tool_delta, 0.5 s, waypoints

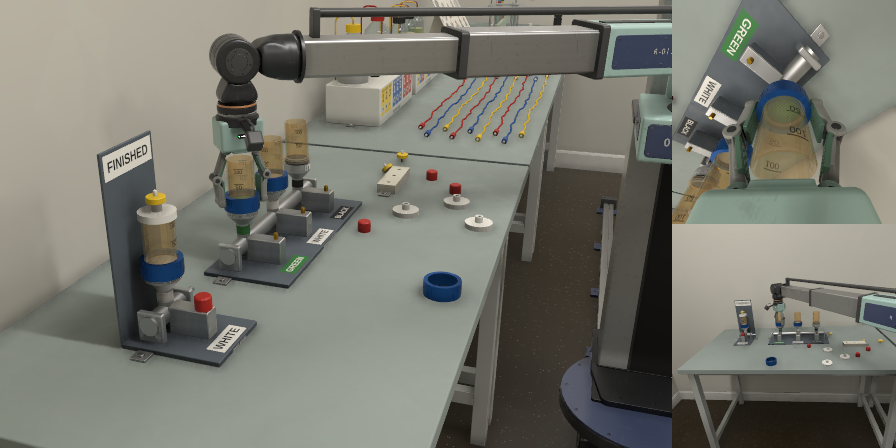R -159 440 1197, 0 100 0, -91 0 -42, 59. Base. Camera 560, 0 38 93, 100 0 0

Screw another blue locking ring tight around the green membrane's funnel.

R501502500500500654496 B500500500
